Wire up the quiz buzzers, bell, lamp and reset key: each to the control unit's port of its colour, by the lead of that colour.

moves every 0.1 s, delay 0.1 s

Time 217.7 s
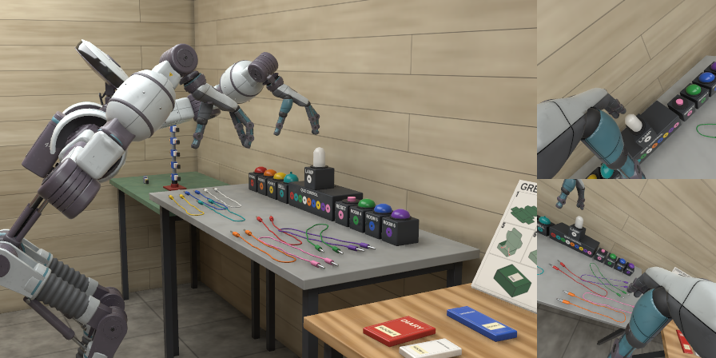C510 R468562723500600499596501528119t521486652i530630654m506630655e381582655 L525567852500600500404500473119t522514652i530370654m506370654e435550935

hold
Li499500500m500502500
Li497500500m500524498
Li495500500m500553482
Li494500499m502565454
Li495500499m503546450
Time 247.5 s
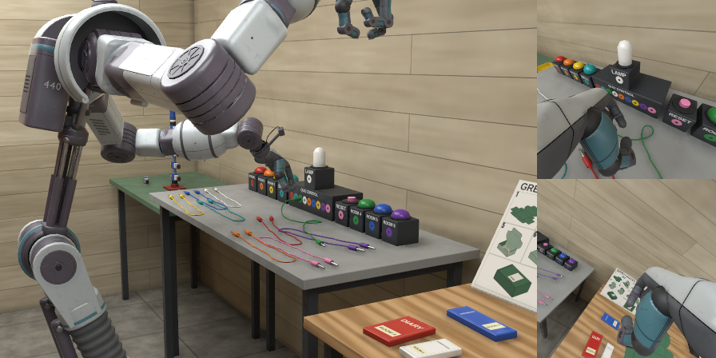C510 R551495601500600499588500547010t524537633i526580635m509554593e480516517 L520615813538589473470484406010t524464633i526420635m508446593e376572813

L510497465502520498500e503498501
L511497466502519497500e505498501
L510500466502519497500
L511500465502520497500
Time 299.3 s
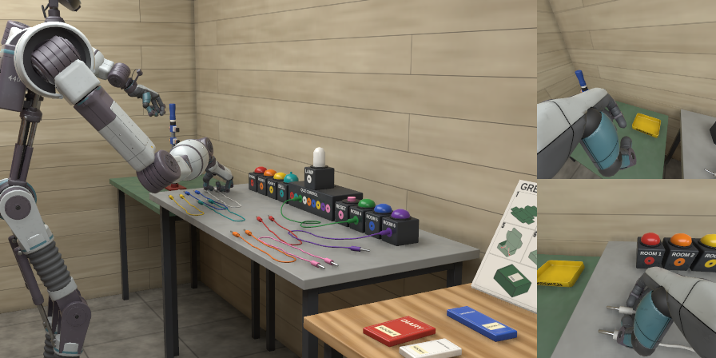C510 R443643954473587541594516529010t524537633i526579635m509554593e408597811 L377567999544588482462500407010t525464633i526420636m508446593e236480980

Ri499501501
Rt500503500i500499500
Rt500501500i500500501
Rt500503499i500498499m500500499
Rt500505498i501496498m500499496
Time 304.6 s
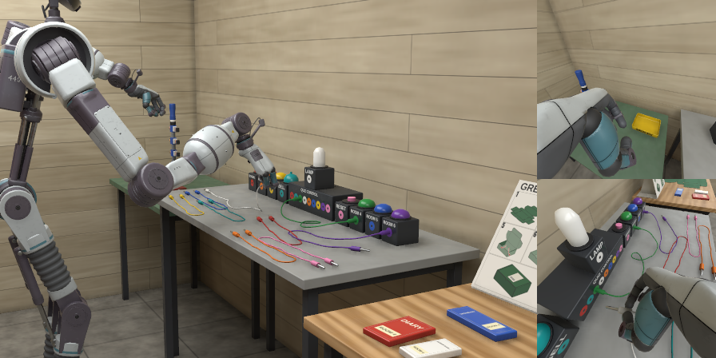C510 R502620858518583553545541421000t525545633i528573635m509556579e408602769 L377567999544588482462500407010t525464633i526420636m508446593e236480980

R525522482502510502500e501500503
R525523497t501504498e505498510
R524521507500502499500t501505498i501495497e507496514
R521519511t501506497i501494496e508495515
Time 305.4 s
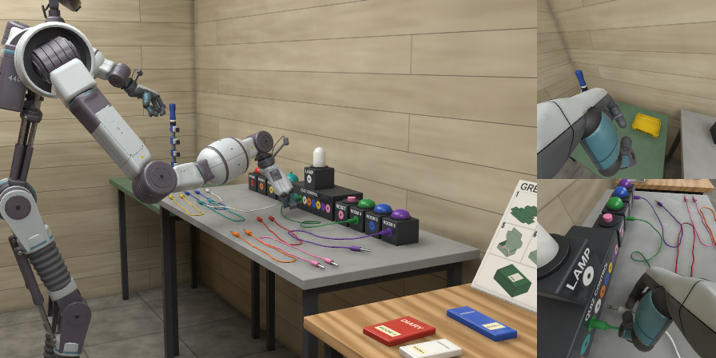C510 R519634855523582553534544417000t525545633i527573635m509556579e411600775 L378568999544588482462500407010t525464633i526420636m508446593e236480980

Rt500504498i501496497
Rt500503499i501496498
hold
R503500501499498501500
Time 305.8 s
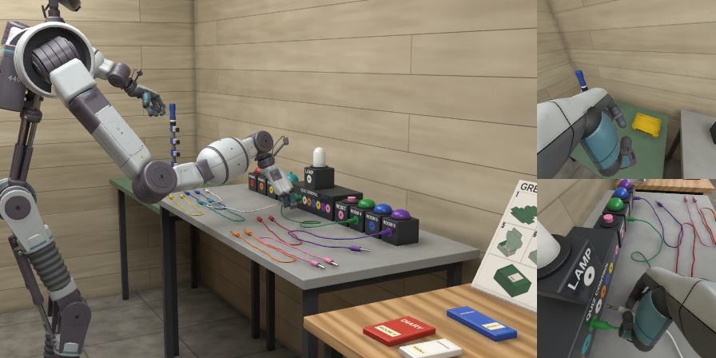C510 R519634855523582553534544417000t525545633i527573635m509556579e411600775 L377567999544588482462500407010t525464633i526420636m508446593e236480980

R505499503499496502500
R507498503499496502500
R506499503499497501500
R506499503
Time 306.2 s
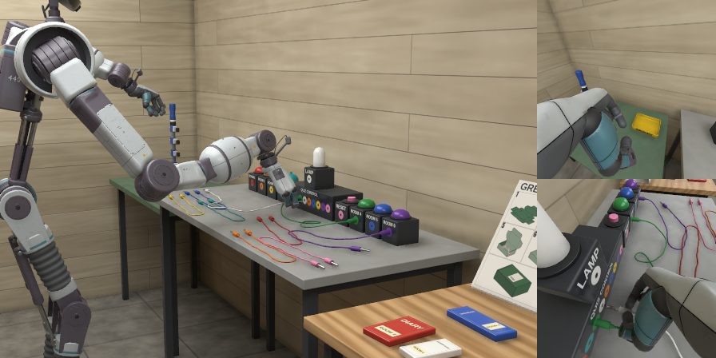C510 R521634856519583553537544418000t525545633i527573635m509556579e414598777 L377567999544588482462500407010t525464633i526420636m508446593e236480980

R506499504
hold
hold
hold
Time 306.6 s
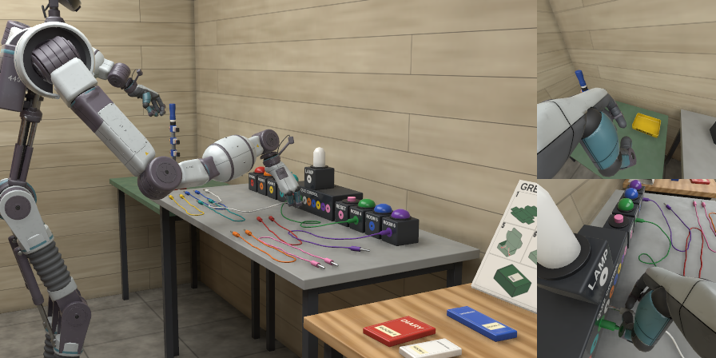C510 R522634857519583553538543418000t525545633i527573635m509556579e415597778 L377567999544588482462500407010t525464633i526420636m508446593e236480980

R499500499501500498500
R497499497502500496500
R498499497503500496500
R501498499503500496500
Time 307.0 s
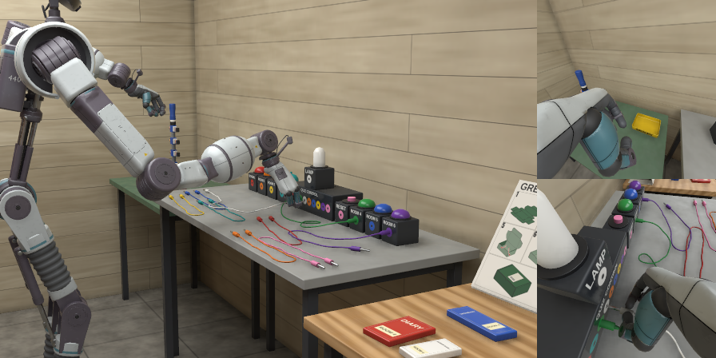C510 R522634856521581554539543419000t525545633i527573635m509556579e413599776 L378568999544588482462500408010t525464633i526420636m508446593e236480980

R504499501501500497500
R506501503
hold
hold
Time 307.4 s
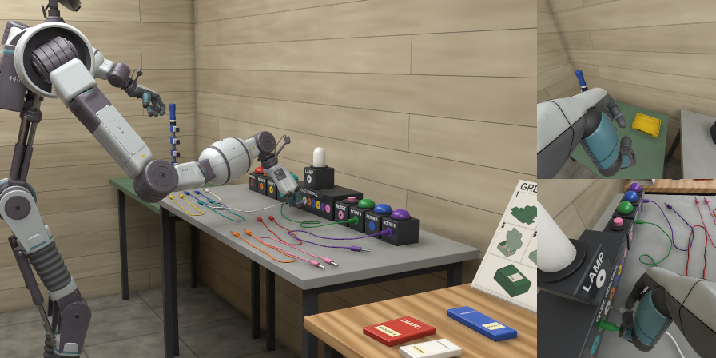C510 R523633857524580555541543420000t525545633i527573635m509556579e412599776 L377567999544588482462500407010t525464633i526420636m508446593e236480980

hold
hold
R504500502
R507500504
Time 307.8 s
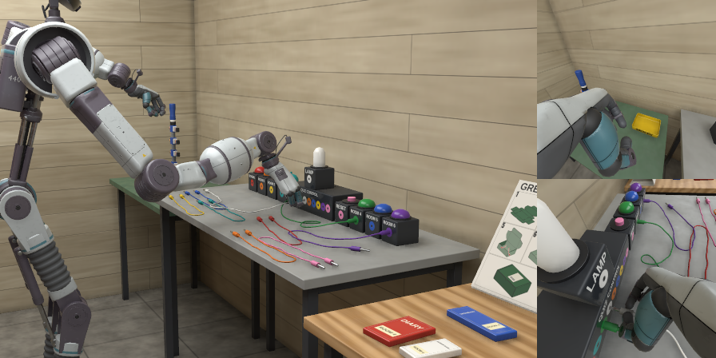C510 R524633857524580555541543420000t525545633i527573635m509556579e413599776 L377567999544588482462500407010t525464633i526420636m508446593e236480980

hold
R502500501
hold
hold
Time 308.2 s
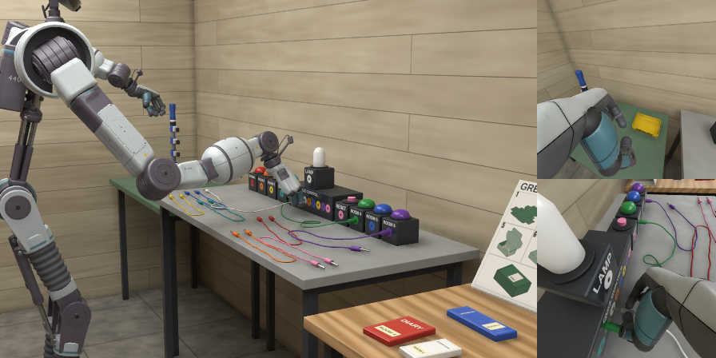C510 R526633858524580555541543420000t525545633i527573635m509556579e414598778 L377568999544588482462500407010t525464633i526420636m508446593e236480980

Rt502506497i501494497m500500502
R501500501t502510495i501490495
R505500503t503511494i502489494m500500501
R509500505t503513493i503488493m500500499
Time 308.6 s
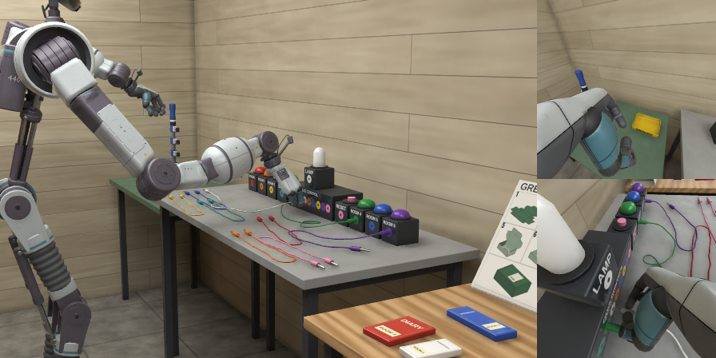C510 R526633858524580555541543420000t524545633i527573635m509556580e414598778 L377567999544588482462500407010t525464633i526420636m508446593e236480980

R512500506t503515492i503486492
R513501506t503518490i503483490
R514500507t504519489i503481488e510492507
R513500506t505522488i504479487e509492507
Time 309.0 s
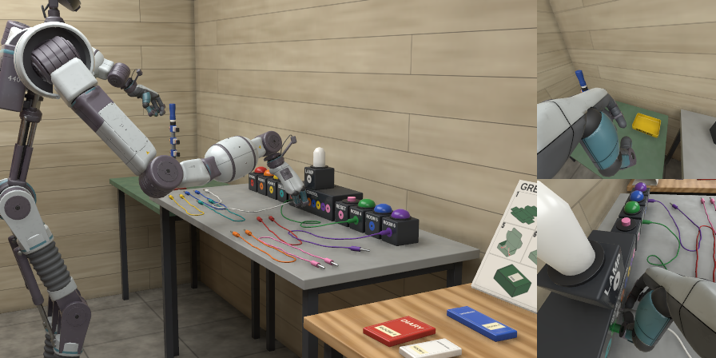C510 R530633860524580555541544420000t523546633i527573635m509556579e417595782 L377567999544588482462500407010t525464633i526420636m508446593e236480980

R510500504t506524486i505477485
Rt505524486i505478486
hold
hold
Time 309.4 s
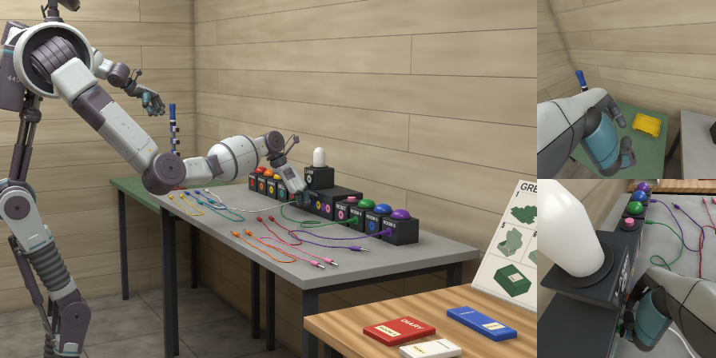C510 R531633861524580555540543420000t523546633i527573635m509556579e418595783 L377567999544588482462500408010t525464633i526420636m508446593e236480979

R502500499
R499500498
R498500498
Rt504518490i504482490
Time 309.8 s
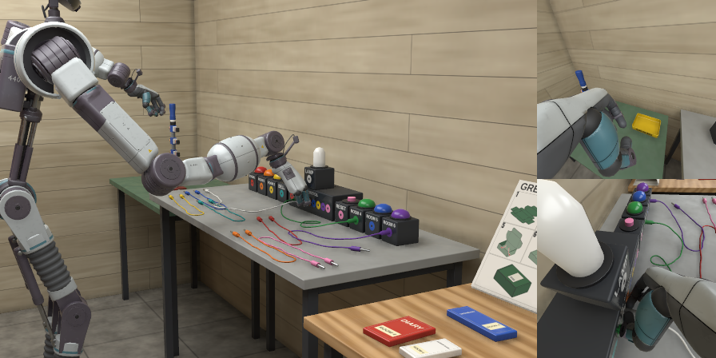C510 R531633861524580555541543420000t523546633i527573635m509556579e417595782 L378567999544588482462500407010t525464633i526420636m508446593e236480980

Rt501506497i501494497
R499500498t500499500i500501500
hold
Rt500499500i500502500
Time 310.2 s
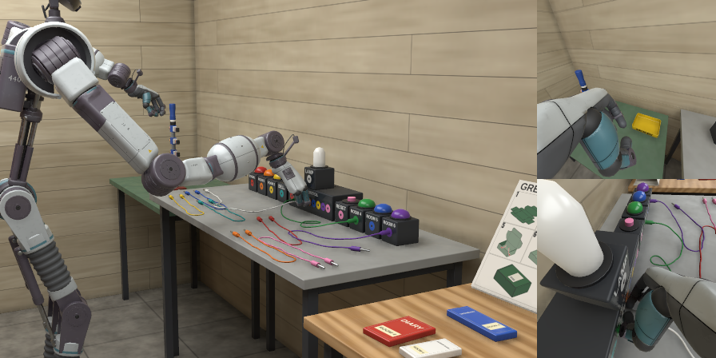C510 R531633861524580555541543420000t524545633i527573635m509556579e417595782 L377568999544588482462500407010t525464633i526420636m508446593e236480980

hold
Rt499497500i499503500
Rt499492500i499506500m500499504
Rt500491500i500504500m500500507
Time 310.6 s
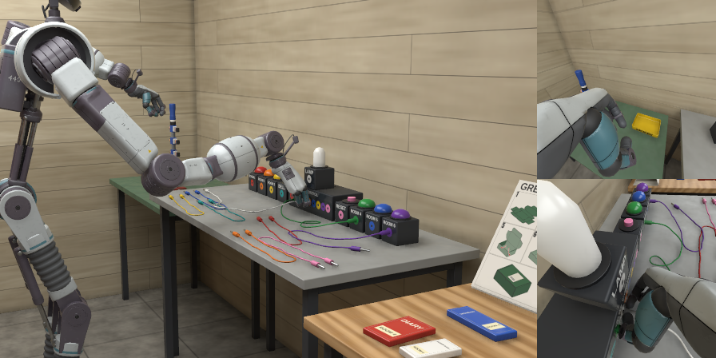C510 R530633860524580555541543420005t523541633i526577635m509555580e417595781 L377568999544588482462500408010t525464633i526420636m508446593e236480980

Rt501495500i500502500m500500507
R500498500t501499500m500500507
R498492496t500501500m500499506
R496485490m500499505
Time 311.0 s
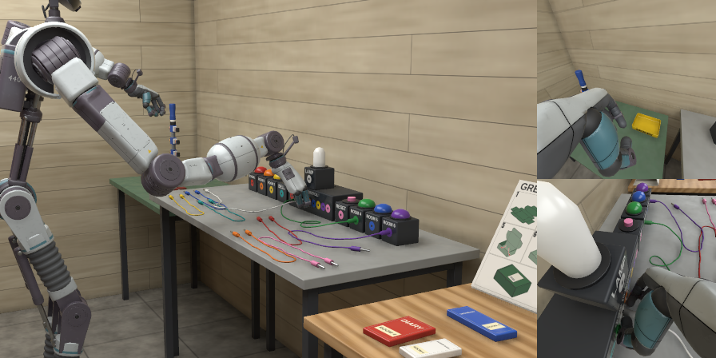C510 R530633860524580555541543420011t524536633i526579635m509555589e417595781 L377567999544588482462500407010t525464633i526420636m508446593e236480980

R489481486498500499500
R480481484496500498500
R471481482494500497500e490506474
R467481481493500497500e489506472
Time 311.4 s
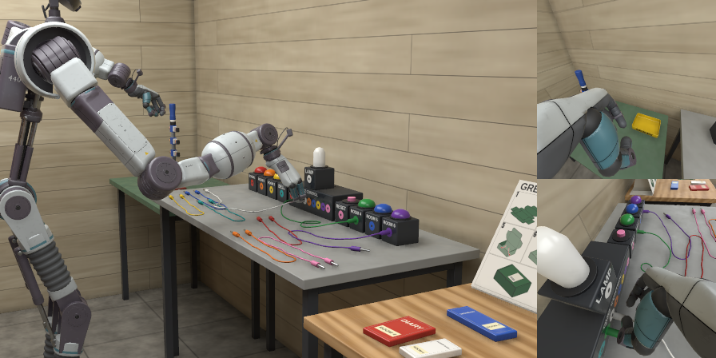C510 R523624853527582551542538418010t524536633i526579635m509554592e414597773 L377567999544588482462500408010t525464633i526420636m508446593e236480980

R471484484494500497500e491505477
R479490489495500498500
R490495494
R497498498
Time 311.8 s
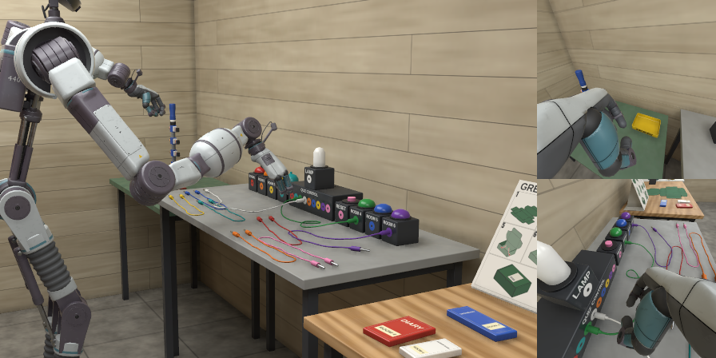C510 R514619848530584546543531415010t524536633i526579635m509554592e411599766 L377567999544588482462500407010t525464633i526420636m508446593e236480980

hold
hold
R506506505502499502500
R513514509504499503500
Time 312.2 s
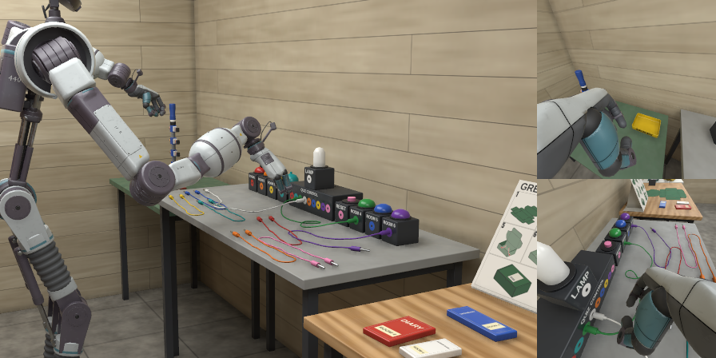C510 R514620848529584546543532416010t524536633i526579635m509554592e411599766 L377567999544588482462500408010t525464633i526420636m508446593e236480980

R520522513507500504500
R523525515508500504500
R519524515506500503500
R511520511504500501500
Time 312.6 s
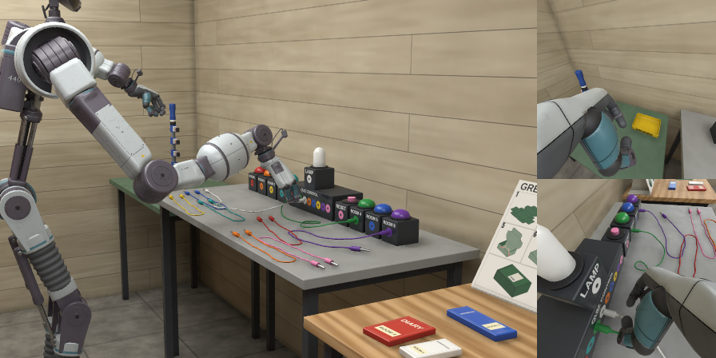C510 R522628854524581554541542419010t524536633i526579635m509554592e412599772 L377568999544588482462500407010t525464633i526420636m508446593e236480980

R503517508e499501505
R498515506
R498508503
R499504501
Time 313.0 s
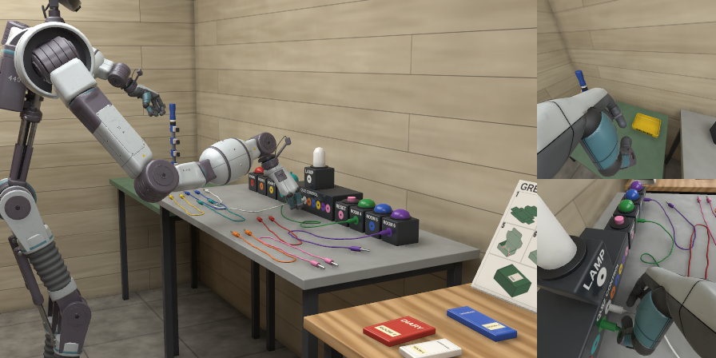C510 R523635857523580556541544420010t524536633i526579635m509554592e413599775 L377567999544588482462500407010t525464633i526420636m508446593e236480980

hold
R500500500t500501500i500498500
Rt500505500i500495500
hold
Ri501495500
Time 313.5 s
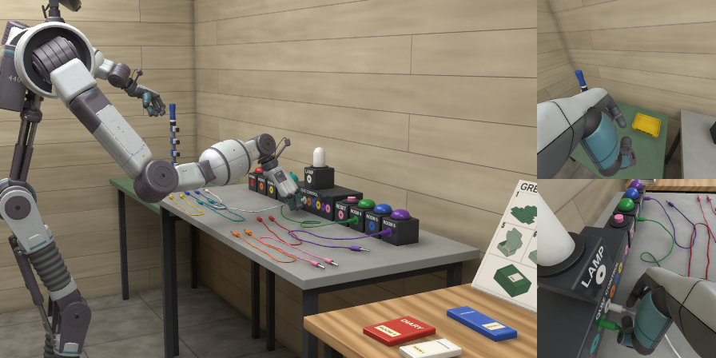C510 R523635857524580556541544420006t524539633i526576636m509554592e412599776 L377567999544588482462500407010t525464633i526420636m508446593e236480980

Rt500502500i501495500
Rt500502500i501495500
Rt500503500i500495500
Rt500504500i500495500
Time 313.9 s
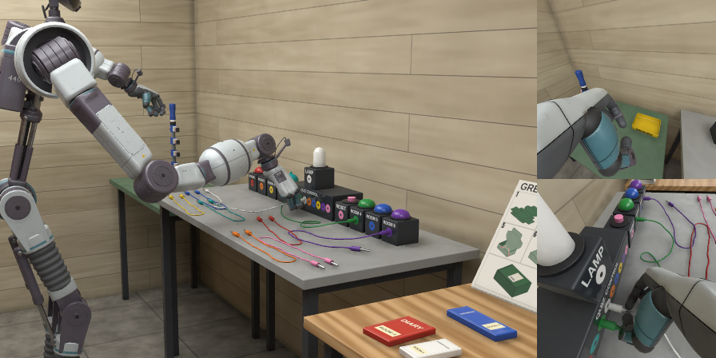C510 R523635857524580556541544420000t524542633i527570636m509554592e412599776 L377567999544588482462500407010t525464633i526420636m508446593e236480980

Rt500504500i500496500
Rt500504500i501496499
Rt500505500i500500499
Rt500505499
Rt501504497i501494497
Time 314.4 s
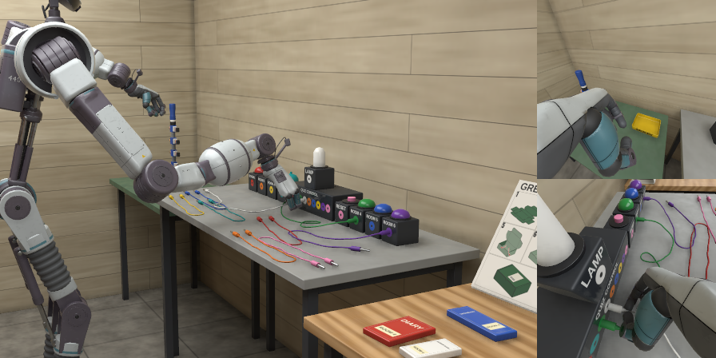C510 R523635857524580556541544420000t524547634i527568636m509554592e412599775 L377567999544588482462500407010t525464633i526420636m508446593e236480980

Rt502509494i503487494m500500497
R501500500t502511494i503486493m500499496
R504500502t501511494m500500496
R508499505t501514493i501487492m500500496
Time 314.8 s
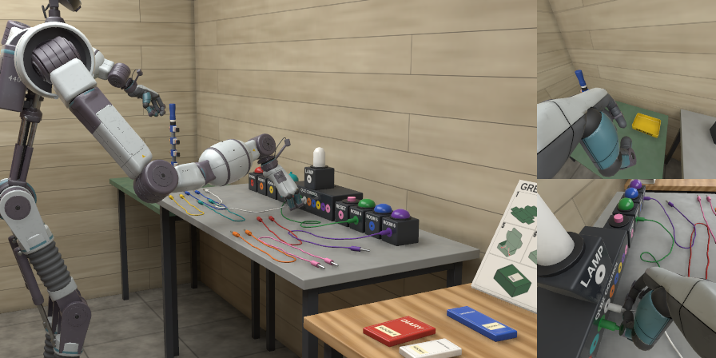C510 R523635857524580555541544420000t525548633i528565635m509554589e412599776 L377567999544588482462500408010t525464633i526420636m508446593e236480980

R510500506t502516491i503485490m500500496
R511500507t503518490i504483489m500500496
R510499506t504520489i504481487m500500496
Rt506521488i504479485m500500496
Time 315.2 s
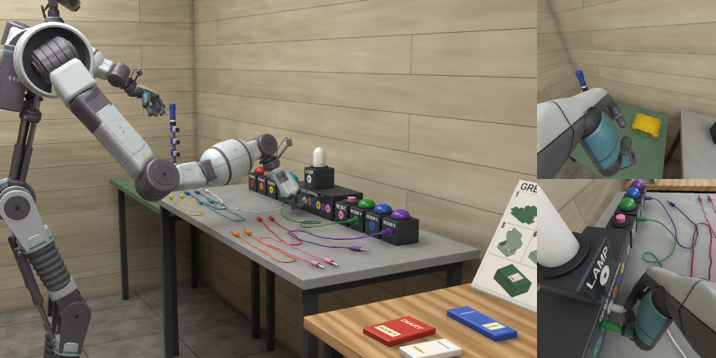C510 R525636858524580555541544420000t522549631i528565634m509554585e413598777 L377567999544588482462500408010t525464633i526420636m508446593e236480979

Rt507522488i505478485m500500496
Rm500501497
Rt508520489
hold
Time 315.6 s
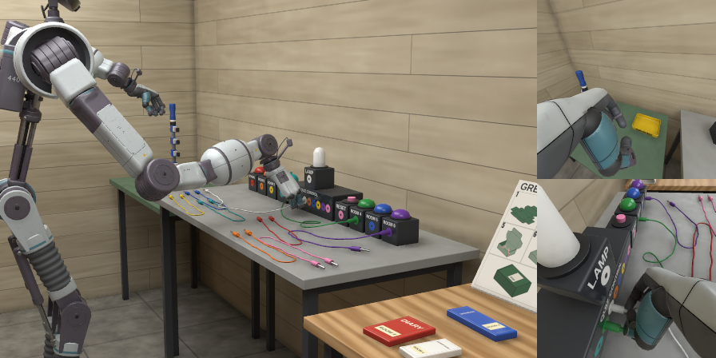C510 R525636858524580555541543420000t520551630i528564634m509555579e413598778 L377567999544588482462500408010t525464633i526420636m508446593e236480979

R506498504
R502498502
R498498500500499501500
R498499500i505478485m500501499
hold
